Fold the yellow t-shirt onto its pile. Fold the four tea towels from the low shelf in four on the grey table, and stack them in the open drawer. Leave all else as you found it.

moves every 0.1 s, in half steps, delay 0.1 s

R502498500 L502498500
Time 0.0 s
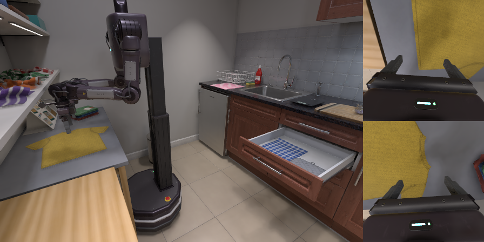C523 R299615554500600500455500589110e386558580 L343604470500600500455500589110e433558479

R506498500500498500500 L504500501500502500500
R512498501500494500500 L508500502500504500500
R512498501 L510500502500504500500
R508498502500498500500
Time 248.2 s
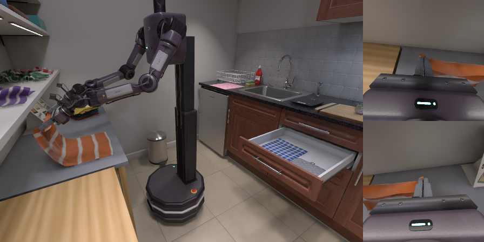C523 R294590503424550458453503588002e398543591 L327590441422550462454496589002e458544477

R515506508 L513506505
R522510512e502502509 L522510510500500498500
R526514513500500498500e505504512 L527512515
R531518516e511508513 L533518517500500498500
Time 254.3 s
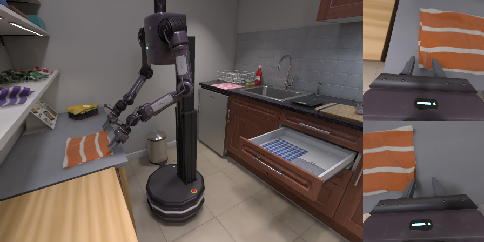C523 R349641549438571465454504589044e427549626 L392636468436571469454497589044e506554487

R498482508 L502478500
R499472504 L502478500e507498489
R501466502 L502478500
R501462502 L502478500
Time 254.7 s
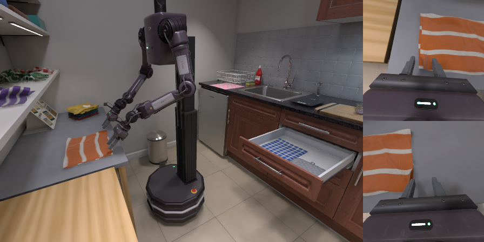C523 R348638551438571465454504589044e427548630 L392632468436571469454497589044e508554486

R501462502 L502482500
R500468502 L502486500
R500476500 L502490499
hold
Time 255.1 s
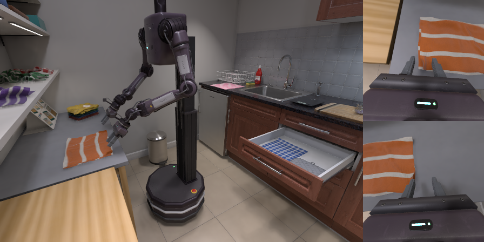C523 R348630552438571465454504589044e427546634 L392628468436571469454497589044e509553485

R502496500
L502500500
hold
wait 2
R505496505500502500500 L504496516500504500500
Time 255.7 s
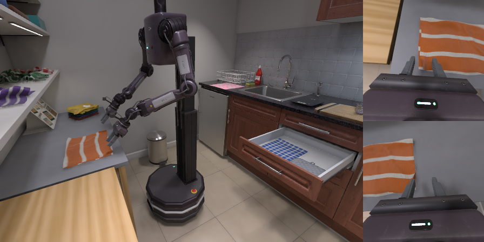C523 R348629551438571465454504589044e427545635 L392627468436571469454497589044e509553485

R509492513500508498500 L507492531500508500500
R513488522499514496500 L511488548498512500500
R515486529500518494500 L512486567498518500500
R518480535498522491500 L515482586497524497500
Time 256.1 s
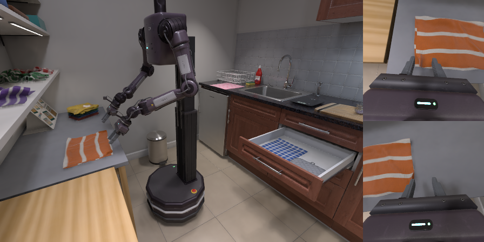C523 R350627554438572469459505591044e429545636 L392626475435571473459497591044e511553486

R523478541499526489500e517488521 L516478601497528497500
R524478545499528487500 L517478605499528498500
R524478545499528487500 L519478606499528498500
R524476545501528490500 L519478606497528497500
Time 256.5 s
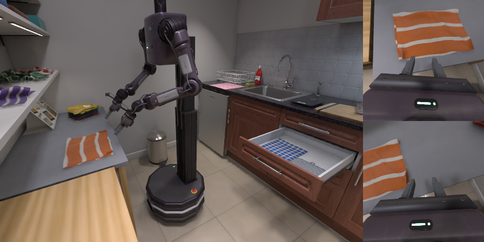C523 R354623563439577480478508597044e433542641 L395622496432572485478500598044e515552487

R524476543501528490500 L519478606497528497500
R524478543499528489500 L518478608499528498500
R526478544499528489503 L519478606499528498503
R526476544501526488500 L521478606497530497500e489504510
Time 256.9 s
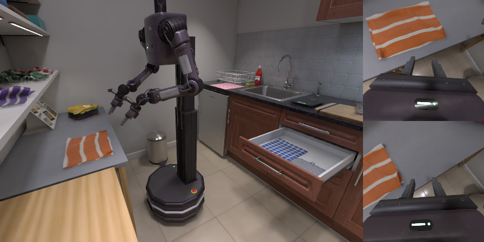C523 R359618573443582492500510600044e440540645 L399617520432573498500502600044e516552490

R525476541501526488500 L521478606497530497500
R525478541499528489500 L519478604499528498500
R527478542499528489500 L519478604499528498500
R527476542501528490500 L521476604497528497500
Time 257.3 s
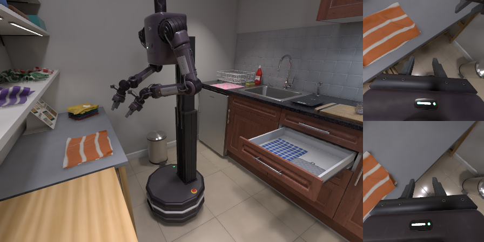C523 R364613583450587503522509597047e447538646 L403612544435575511522504597047e514553494

R527476542501528490500 L522478602497528497500
R524480537501524490500 L519482589499524498500
R522484528500518492500 L517484572499520498500
R515488520500514494500 L514488551500516498500
